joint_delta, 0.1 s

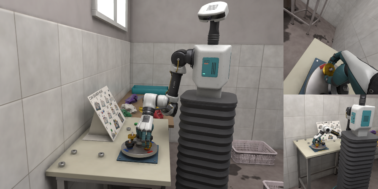R joints -7 10 124 11 -80 0, 390 -249 929, 0 0 -100, 99 11 0, 40, tips 14 18 124, 23 73 125, 6 74 125, -10 43 56, -22 42 51. Torso joints 450. Base. Camera 1334 80 1379, -91 -35 -20, -37 93 2

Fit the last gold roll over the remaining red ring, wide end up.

R499501498501504500486t500499500i500499500m500499500r500500500l500500500 B500500500
